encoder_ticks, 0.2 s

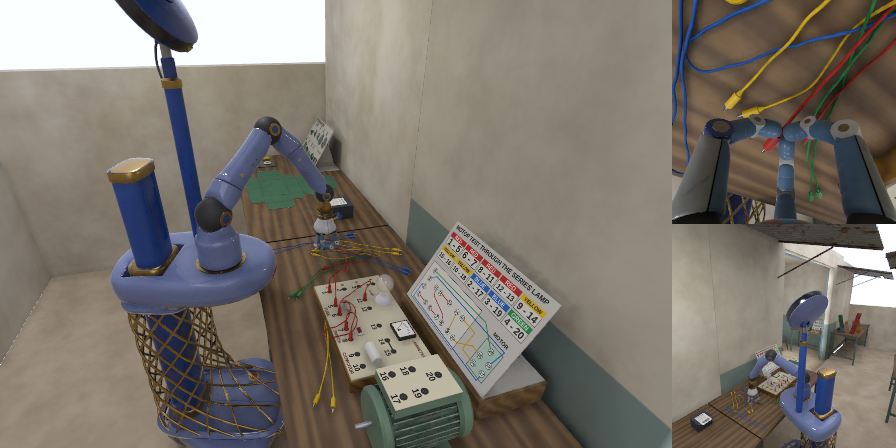R joints -62 48 -24 107 34 33 84, 386 303 58, -1 0 -100, 36 -93 0, 4, tips 0 -12 133, 7 4 131, -7 7 132. Torso joints 584. Base. Camera 472 -1036 909, -3 88 -48, 100 3 1
1346,2589,1776,3270,2434,2419,3006,4,0,-12,133,7,4,131,-7,7,132,584,0,0,2048

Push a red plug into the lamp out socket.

1359,2619,1788,3249,2443,2410,3001,1,0,-9,131,7,4,132,-8,4,131,584,0,0,2048
